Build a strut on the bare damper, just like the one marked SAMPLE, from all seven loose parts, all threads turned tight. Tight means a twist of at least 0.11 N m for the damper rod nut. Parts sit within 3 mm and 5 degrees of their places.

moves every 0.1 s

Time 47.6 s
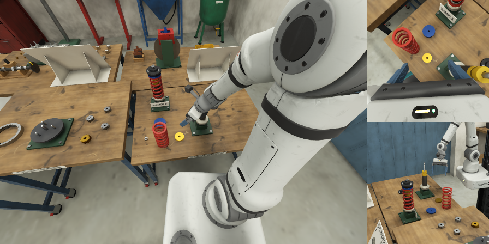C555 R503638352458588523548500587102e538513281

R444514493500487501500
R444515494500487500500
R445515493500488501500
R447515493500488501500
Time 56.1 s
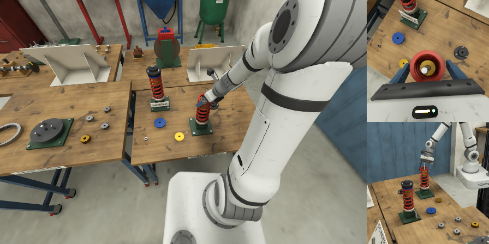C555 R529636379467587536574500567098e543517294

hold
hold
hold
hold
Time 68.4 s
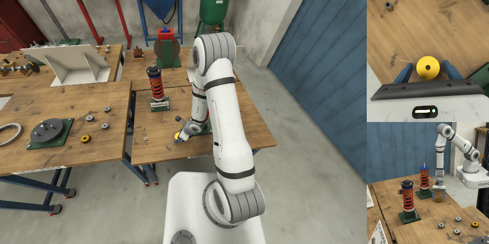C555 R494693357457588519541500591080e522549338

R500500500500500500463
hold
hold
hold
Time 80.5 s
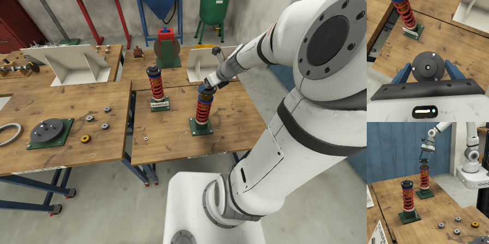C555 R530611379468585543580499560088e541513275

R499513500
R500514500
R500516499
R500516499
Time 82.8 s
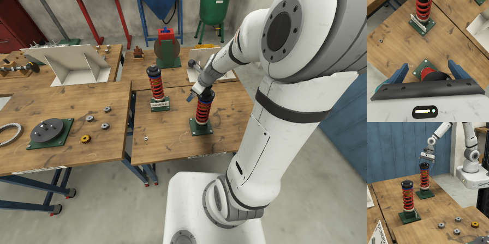C555 R513626382473589536550481584104e538515288

R453527489503467483500
R456531485502467485500
R458533483502467485500
R458534482501467486500
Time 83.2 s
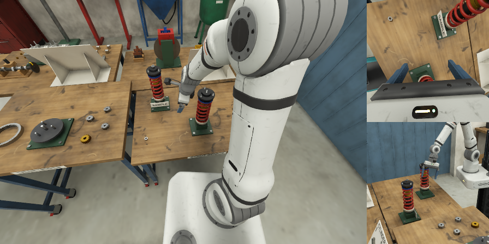C555 R495638376480594528503472596104e530518296

R459535482501467486489
R460536482500467487500
R461536482500467488465
R461537482499466489500
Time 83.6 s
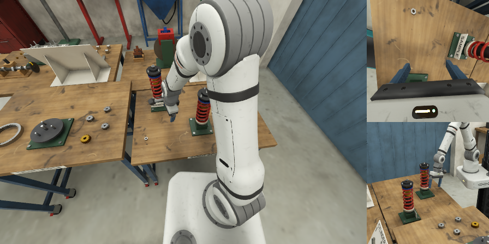C555 R479653369486597520455476586088e518524305

R461536481498466490460
R461537481497467491463
R462537482497467492460
R463538482497467492467
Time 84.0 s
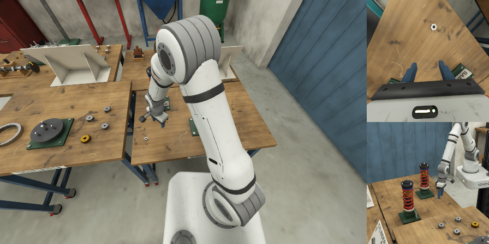C555 R464668362492599511418487556052e504533312

R463538482497467493500
R462538482496467493500
R463537483495468494500
R467533485496471495500
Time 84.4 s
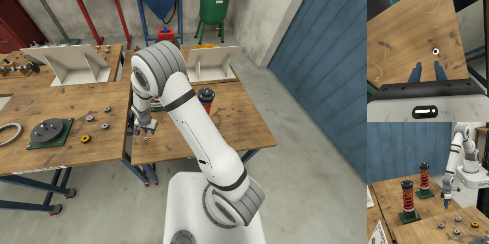C555 R449683355498600503401498515032e488546317

R473527488496476497500
R484516493498486499500
R493506498499495500500
hold
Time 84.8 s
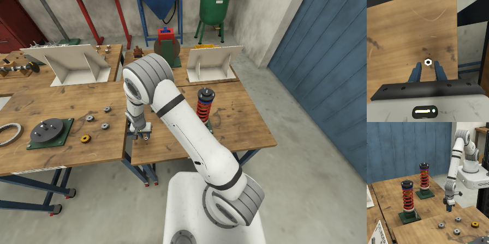C555 R443689353500600500400500498032e481553318

hold
hold
R500505499500506500500
R499510499500510500500
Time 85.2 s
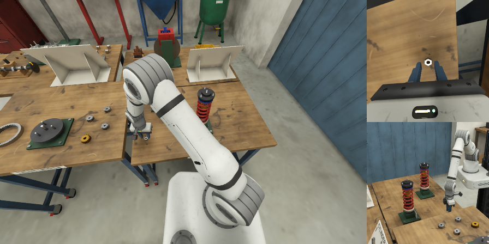C555 R443690353500600500400500503032e481553318

R499515499500509500500
R500515500
R501512500
R500507500
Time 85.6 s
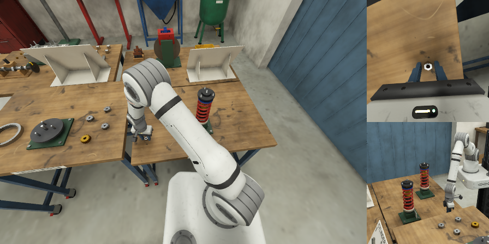C555 R443695353500600500400500508032e479557320

hold
hold
R500501500500500500468
hold
hold
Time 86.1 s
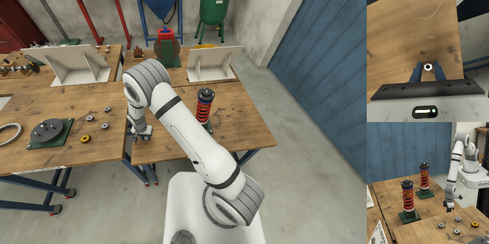C555 R443695353500600500400500508025e479558320

hold
hold
hold
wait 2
R503489500500492500500
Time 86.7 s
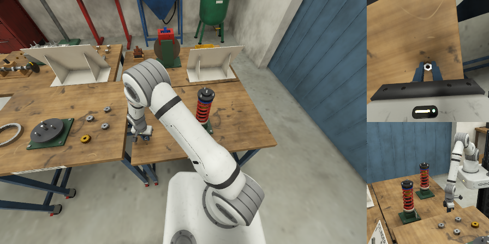C555 R443695353500600500400500508018e479558320

R507475502500483500500
R515460505500474500500
R524454507500469500500
R530453508500466500500
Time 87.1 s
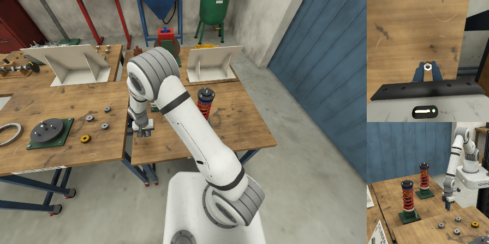C555 R448682354499600500403500477018e486547317

R534454509500465499500
R536456509500465499500
R537457510500465499500
R539457510500465499500
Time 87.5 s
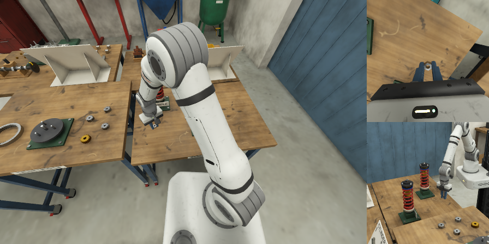C555 R462664358499600500425500434018e500534312

R539457511500465499500
R539458511500465499500
R539459510500464499500
R539459510500464499500
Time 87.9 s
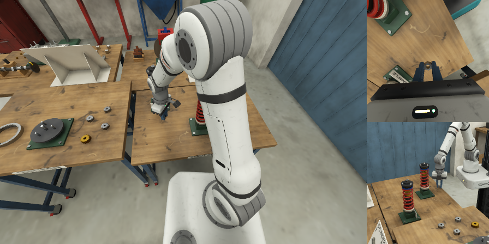C555 R478648362500600500464500407018e514525305

R539458511500465499500
R539459511500465499500
R539459511500464499500
R540459511500464499500
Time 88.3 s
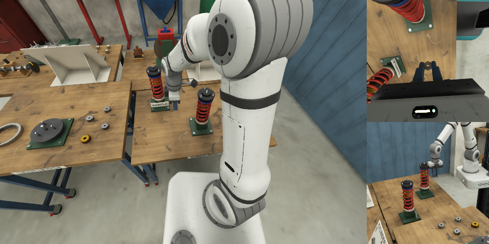C555 R493631366500600500513500401018e525519297

R541460511499465500500
R542463511499465500500
R544466513500464499500
R548475515500464499500
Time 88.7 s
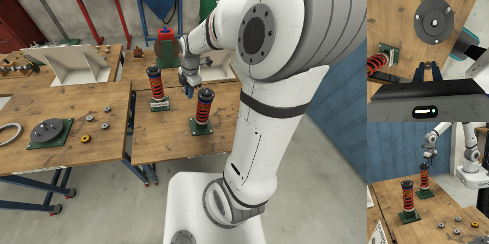C555 R510616370499600500558500418018e533516291

R550485516500465499500
R547495516500469500500
R538501514500475500500
R522503508500485499500
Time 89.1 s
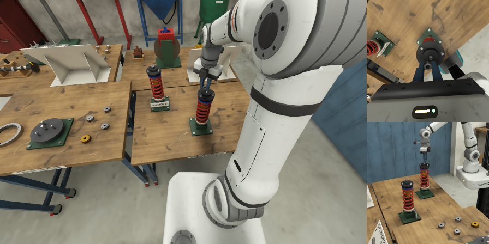C555 R528612377499600500586501450018e537516292

R508502503
hold
hold
hold
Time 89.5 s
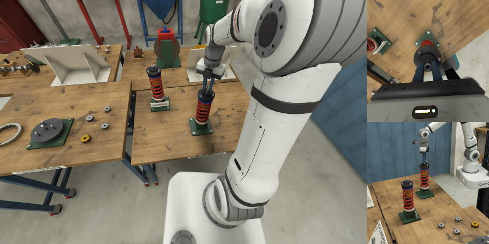C555 R530613377500600500589500454018e538517293

R500503500
R500505499
R500506499
R500505500
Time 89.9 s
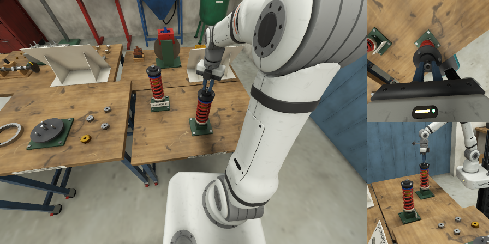C555 R530614377500600500589500454018e538517294

R500505500
R500504500
R500503500
hold
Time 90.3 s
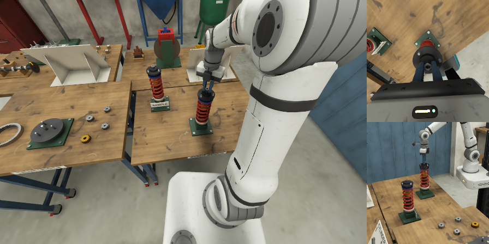C555 R530616377500600500589500454018e538517294

hold
R500501500500521500500
R500501500500543500500
R500501500500556500500
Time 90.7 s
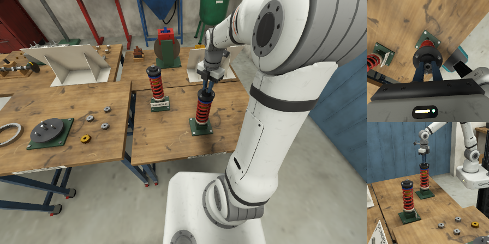C555 R530616377500600500567500426018e538517294

R500501500501557500500
R500501500501557500500
R500501500500557500500
R500501500500557500500
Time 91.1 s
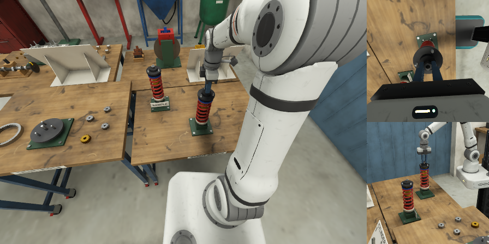C555 R530616377500600500495500400018e538517294

R500501500500557500500
R500501500500556500500
R500501499501556500500
R500501499501557500500
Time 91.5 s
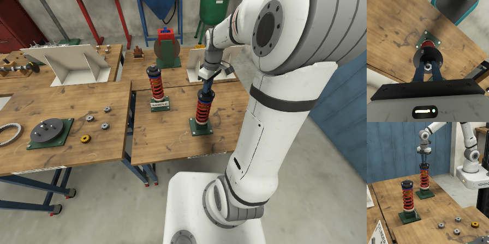C555 R530616377500600500426500433018e538517294

R500501499500557500500
R500501499500557500500
R500501499500556500500
R500501499500556500500
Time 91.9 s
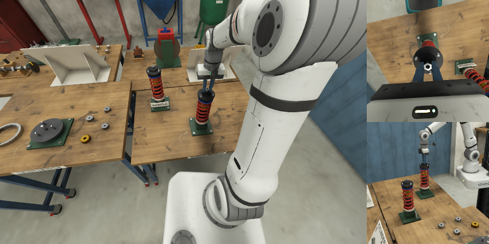C555 R530616377500600500400500504018e538517294

R500501499500557500500
R500501499500557500500
R500501499501557500500
R499500499501556500500
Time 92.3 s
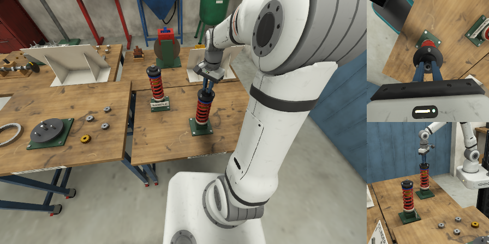C555 R530616377500600500432500574018e538517294

R499500499500556500500
R499500499500556500500
R499500499500557500500
R499500500500555500500
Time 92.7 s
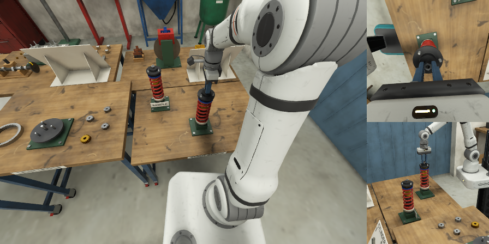C555 R530616377500600500503500600018e537517294

R499499500501552500500
R499499500501551500500
R499498500501551500500
R499497500501550500500
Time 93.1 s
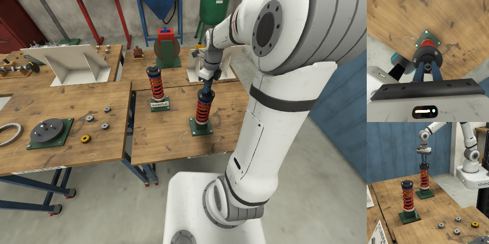C555 R530616377500600500567500574018e537517294

R499497500501547500500
R499497500501531500500
hold
R499497500501502500500
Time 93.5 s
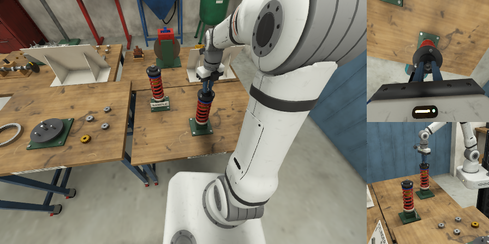C555 R530616377500600500589500545018e537517294

hold
hold
R500497500500500500511
hold
hold
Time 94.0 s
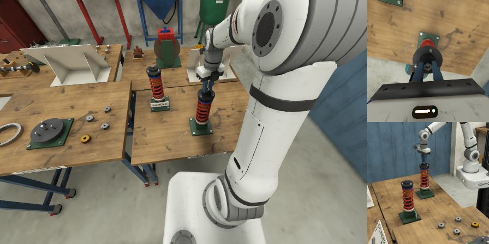C555 R531616377500600500589500545025e538517294

hold
R500500500500487500500
R499500500500466500500
R500500499500449500500
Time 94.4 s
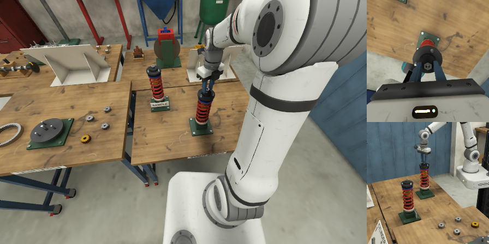C555 R530615377500600500579500561029e538517294

R500500500500443500500
R500500500500442500500
R500499500500441500500
R500499500500441500500
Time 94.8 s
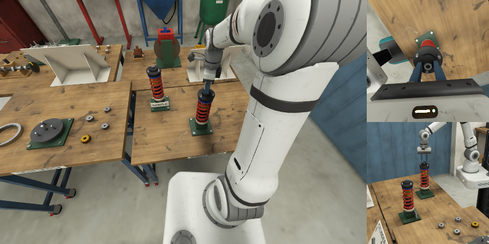C555 R530615377500600500511500599029e538517294

R500500500499442500500
R500500500499442500500
R500500500499442500500
R500499499500442500500
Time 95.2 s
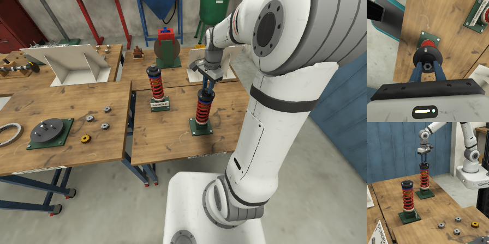C555 R530615377500600500436500577029e538517294

R500500500500441500500
R500500500500441500500
R500500500500442500500
R500500500500442500500
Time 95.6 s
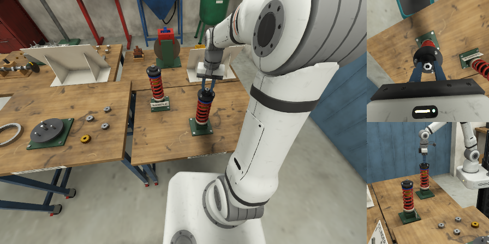C555 R530615377500600500400500507029e538517294

R500500500500442500500
R500500500500441500500
R500500500500441500500
R500499499500442499500
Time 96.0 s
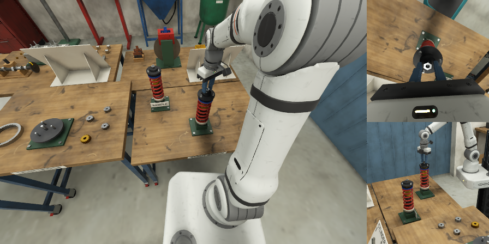C555 R530615377499600500426500433029e538517294

R500499500500442499500
R500500500500442500500
R500500500499441500500
R500500500500442500500
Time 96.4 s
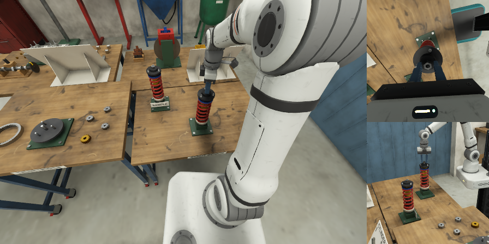C555 R530615377500600500497500400029e538517294

R500500500500442500500
R500500499500442500500
R500500500500441500500
R500500500500453500500
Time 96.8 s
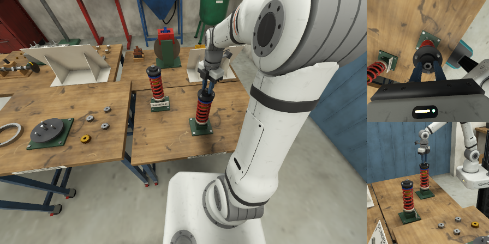C555 R530615377500600500570500428029e538517294

R500500500500475500500
hold
hold
R500499500500500500471
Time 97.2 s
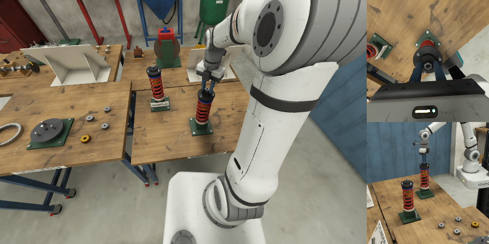C555 R530615377500600500584500446029e538517294

hold
hold
hold
R500500500
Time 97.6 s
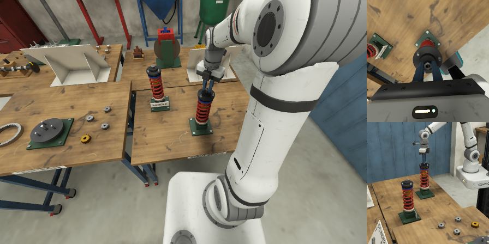C555 R530615377500600500584500446018e538517294

hold
R500500500500512500500
R500500500500534500500
R500500500500551500500
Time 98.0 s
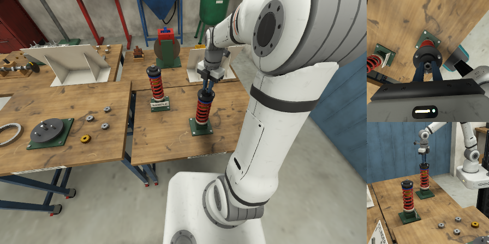C555 R530615377500600500565500424018e538517294

R500500500500557500500
R500500500500558500500
R500500500500559500500
R500500500500559500500
